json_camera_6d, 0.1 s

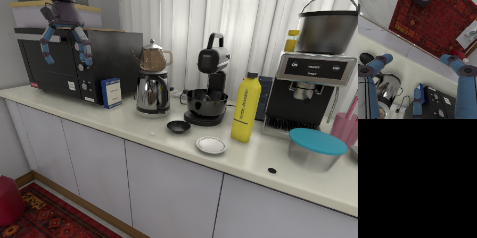R -329 -189 574, -4 91 41, -89 -22 40, 110, tips 0 -65 147, 53 31 147, -53 31 147. Camera 1154, 4 -91 -41
{"arm": {"position": [-0.329, -0.189, 0.574], "rotation": [-0.454, 0.350, -0.819, -0.890, -0.222, 0.399], "gripper": 0.110, "thumb": [0.000, -0.065, 0.147], "index": [0.053, 0.031, 0.147], "middle": [-0.053, 0.031, 0.147]}}

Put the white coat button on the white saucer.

{"arm": {"position": [-0.267, -0.194, 0.590], "rotation": [-0.455, 0.351, -0.818, -0.890, -0.219, 0.400], "gripper": 0.091, "thumb": [0.000, -0.058, 0.147], "index": [0.043, 0.025, 0.147], "middle": [-0.043, 0.025, 0.147]}}
